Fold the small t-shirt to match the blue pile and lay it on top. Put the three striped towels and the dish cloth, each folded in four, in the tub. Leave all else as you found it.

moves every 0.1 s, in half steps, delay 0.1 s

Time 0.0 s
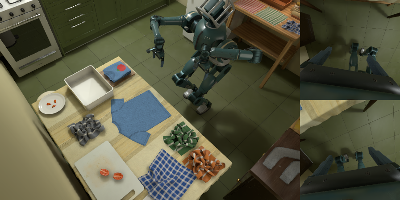C555 R519826578499600500449499586110e514781653 L594799523499600500449500586110e666739505

hold
R500496500 L500496500
R500484500e500484500 L500484500e500484500
R500466500e500466500 L500466500e500466500
R500452500e500454500 L500452500e500454500
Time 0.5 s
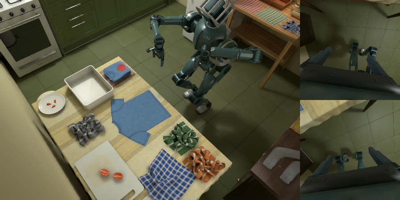C555 R519824578500600501449499586110e514780653 L594797523500600500449500586110e667738505

R500446500e500452500 L500446500e501454502
R500450500e500454500 L500450500e501456502
R500456500e500456500 L500456500e500458500
R500458500e500458500 L500458500e500456500
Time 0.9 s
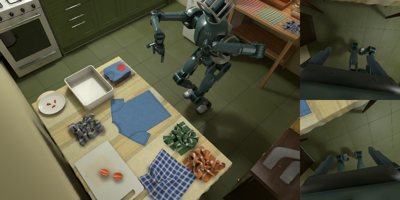C555 R519814579499600500449499586110e514770653 L594787523499600500449500586110e667729506

R500458500e500456500 L500458500e500456500
R500458500e500458500 L500458500e500458500
R500462500e500460500 L500462500e500460500
R500472500e500466500 L500472500e499462498
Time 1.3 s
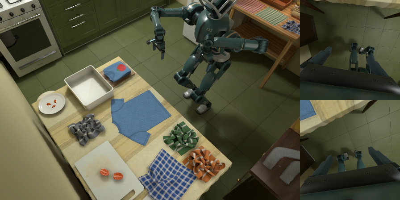C555 R519804579499600500449499586110e514761653 L594777523499600500449500586110e667719506

R500488500e500480500 Le497478497
hold
hold
hold
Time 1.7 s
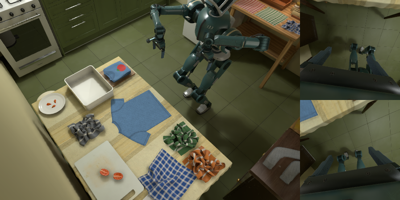C555 R519802578499600500449499586110e514756653 L594775523500600500449500586110e666714505

hold
R498490520
R495482541
R491472562
R490468573
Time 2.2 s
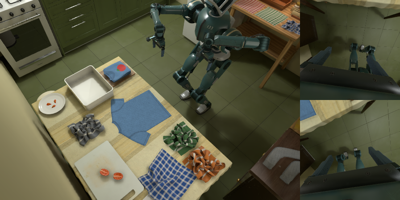C555 R518800583499600500449499586110e513756657 L594775523499600500449500586110e666714505

R490466581
R488466580
R490466579
R490466579
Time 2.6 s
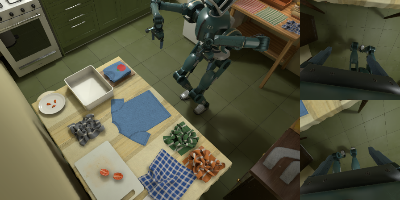C555 R516793599499600500449500586110e514754672 L594774523499600500449500586110e666714505

R491466580
R490466579e522488570
R488464580e529476572
R488466580e532480570
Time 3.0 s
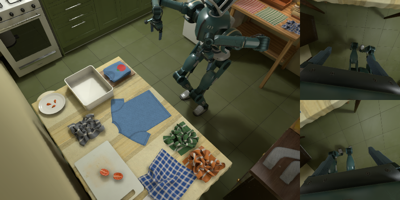C555 R514786614500600500449500586110e518752688 L594774523499600500449500586110e666714505

R490466581
R490466579
R490466579
R489468577
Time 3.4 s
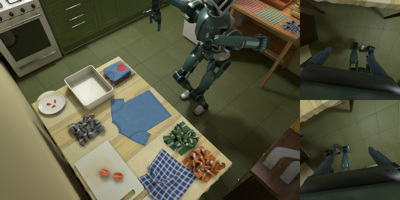C555 R512779631500600500449500586110e525750702 L594774523499600500449500586110e666714505

R491470570e531500544
R493474558e532488538
R495482544500500500500e527488529
R494486531e521490522
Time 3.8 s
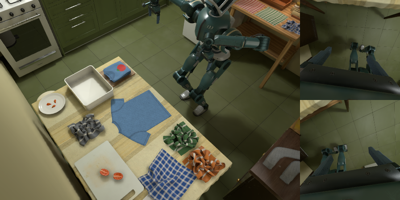C555 R510772648500600500449500586110e532750712 L594774523499600500449500586110e666714505

R497492515e512490511
R499498506
hold
hold
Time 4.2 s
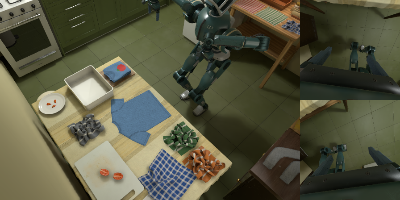C555 R510770652500600499449500586110e535748715 L594774523499600500449500586110e666714505

hold
B505502501
B513505502
B523509504
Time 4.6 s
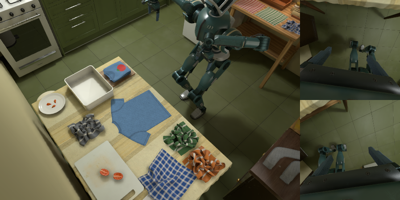C555 R509770651500600499449500586110e534748714 L593774522499600499449500586110e666714505

B532513506
B541517508
B548519509
B554522510
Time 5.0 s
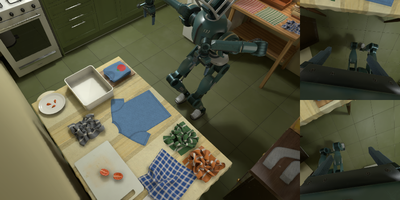C555 R499770636500600500447500585110e525748702 L586774509499600499447500585110e660714494

B559524511
B563526512
B563525512
B563526512
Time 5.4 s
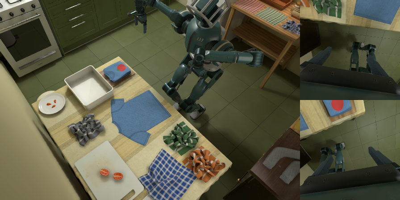C555 R484770613500600500445500583110e506748677 L574774488499600500445500583110e648714474

B562525512
B561525512
B557523511
B552521510
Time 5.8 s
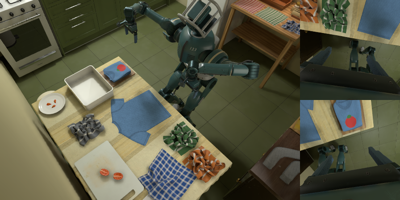C555 R465770581500600500442500581110e487748649 L560775460500600500441500581110e636714452

B544518508
B537515507
B528511506
B520508504
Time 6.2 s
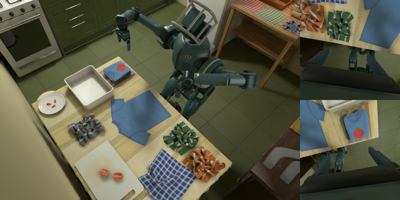C555 R454770562500600500440500580110e473748628 L553774443500600500440500580110e628714435

B510504502
hold
hold
hold
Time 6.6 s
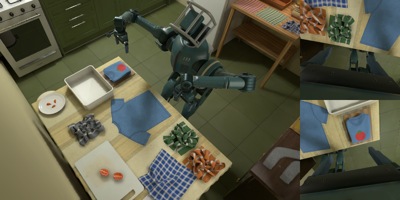C555 R452770558500600500439500579110e470748622 L551774439499600500439500579110e625714430

R499500498
hold
hold
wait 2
L497500503503496503500
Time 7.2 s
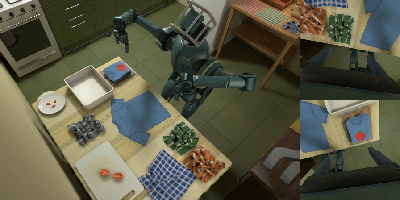C555 R452770558500600500439500579110e470748623 L551774439499600500439500579110e625714430

L494500508508488506500
L490500513515480511500e514508501
L484498516520472517500e521508503
L478496521525464521500e527514501
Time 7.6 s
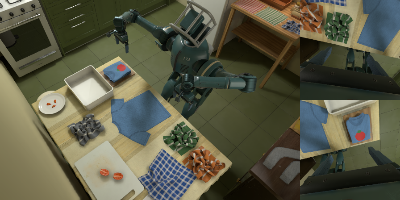C555 R452770558500600500439500579110e470748623 L550774441495600505433493574110e627715430

L474492525532456523500e528520500
L465484527542448525500e533524499
L459474526549442527500e536530499
L453462521558436529500e538536499
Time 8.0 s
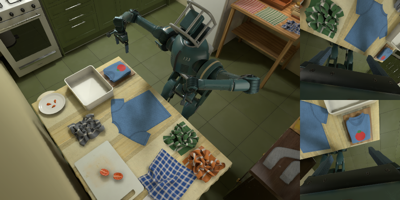C555 R452770558500600500439500579110e470748623 L545773445478595520419470551110e633719430

L447450515568432529500e540540498
L445438506578428528500e536546496
L445428494589426525500e536552493
L448418475600426523500e533558493
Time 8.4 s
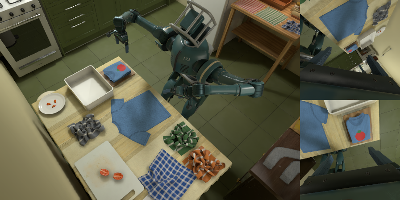C555 R452770558500600500439500579110e470748623 L533762449440567543421443479110e641727430

L453414456612428522500e528562493
L460418437622432518500
L469428419631438516500
L475446404641444516500
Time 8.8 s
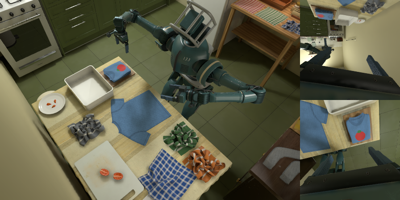C555 R452770558500600500439500579110e470748623 L524746443413526541452473416110e647740428

L478472396646450513500
L481502396650456511500
L481534402651462507500
L478564420652468504500
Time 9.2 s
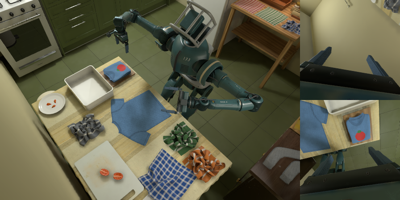C555 R452770558500600500439500579110e470748623 L519737420401487504487574434110e647755425

L473592439651470500500e464558475
L470616467645470493500e458546475
L469628500636472486500e448540475
L473642530631472477500e448538475
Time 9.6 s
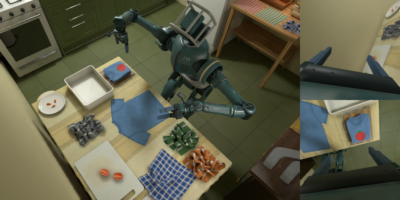C555 R452770558500600500439500579110e470748623 L514752407403498477492597523110e640767420

L482644557621472470500e442530478
L493634576607470463500e442524478
L506624589594470456500e437516480
L521612597580470449500e439510480
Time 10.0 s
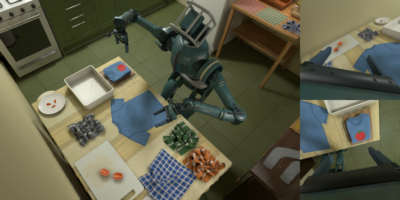C555 R452770558500600500439500579110e470748623 L508784417414546477492532594110e628774415

L537598597566472445500e439500483
L549582590552472444500e442496486
L558566579539474444500e443496490
L562552568528476446500e448492491
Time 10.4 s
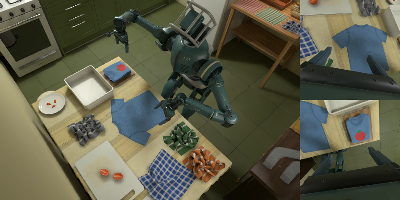C555 R452770558500600500439500579110e470748623 L515806437442582495475488596110e615775411

L564538556519478451500e454488494
L561526543510480455500e459484495
L557518531504484461500e463484497
L550512523500486466500e467486498
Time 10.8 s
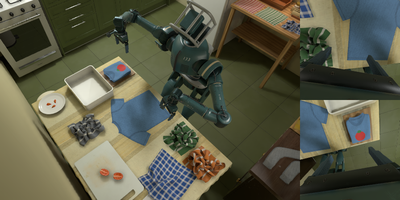C555 R452770558500600500439500579110e470748623 L526814449472596502456485589110e605772410

L541506515498490473500e476492499
L532504510498492478500e483494498
L521502506498496486500e489494499
L510500502499498493500
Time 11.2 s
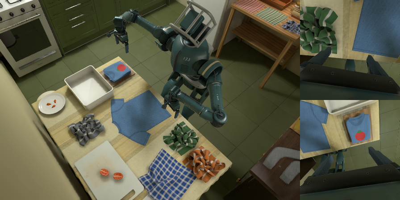C555 R452770558500600500439500579110e470748623 L537817453497600500445498584110e600770410

hold
hold
hold
R502500499
R504502492499502498500
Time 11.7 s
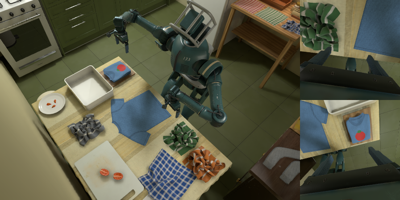C555 R452770558500600500439500579110e470748623 L538817453500600500445500583110e599770410

R506504482495504497500
R511508473491506495500
R516510463487510490500 L501500502
R523510452484512487500
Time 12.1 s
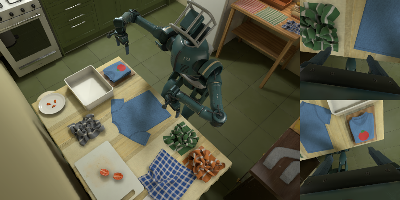C555 R454771553503600495442506581110e469748622 L538817454500600500445500583110e599770410

R528510443483516486500 L500500500
R533512433482520481500
R541510427480522475500e491498486
R548508421479526468500e491496486
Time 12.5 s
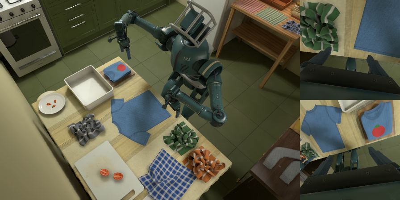C555 R459773542512598484452520586110e467748619 L538817454500600500445500583110e599770410

R555504416479530463500e489496481
R559498412479536455500e489500481
R564494408481540449500e488504479
R565486409485542442500e486504477
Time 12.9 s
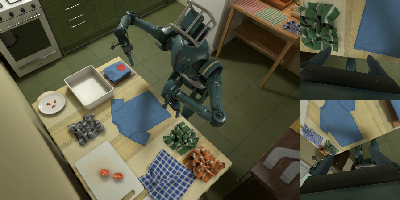C555 R472774522533586461486545588110e465748615 L538817454500600500445500583110e599770410

R565480407489546434500e485506473
R561474408494550427500e486506470
R554468408499552420500e486508470
R544466412504554414500e487508472
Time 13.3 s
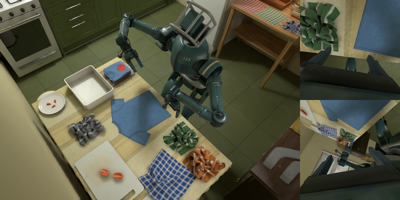C555 R485770502553561441539544581110e462748609 L538817454500600500445500583110e599770410

R532466411510556406500
R518468415515554402500
R502474415519556398500
R483484420524556394500
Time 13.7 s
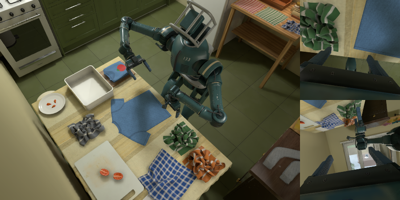C555 R491763486557532424580502561110e459751602 L538817454500600500445500583110e599770410

R469492425526556390500
R452502430526558390500
R438514437527560389500
R424526446526560387500
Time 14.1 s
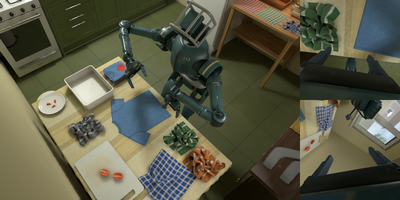C555 R483761468532507406563424516110e456754595 L538817454500600500445500583110e599770410

R413536458523562387500
R409546469523564390500e494520471
R411554483521566394500e495510475
R418562495518566399500e497510471
